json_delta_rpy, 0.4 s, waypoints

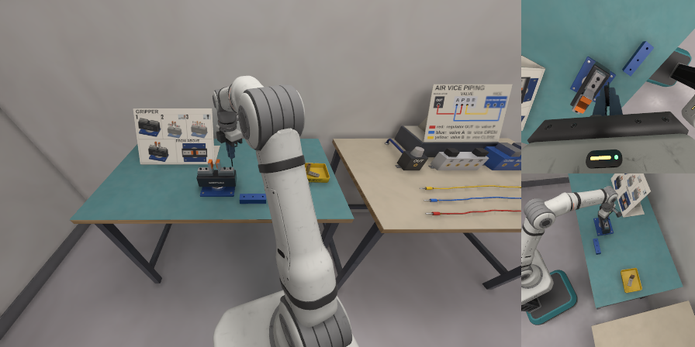R 649 60 212, -1 1 -100, -92 -38 1, 4. Base. Head -17 41. Camera 4 126 669, 72 -21 -66, -29 -96 0

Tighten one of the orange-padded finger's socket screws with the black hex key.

{"arm": {"position": {"x": 31.1, "y": 33.3, "z": -1.1}, "rotation": {"roll": -0.7, "pitch": -0.9, "yaw": 11.1}, "grip": 0.00}, "base": {"forward": 0.1, "left": 0.0, "turn_left": 0.0}, "head": {"pan": 0.0, "tilt": -0.1}}
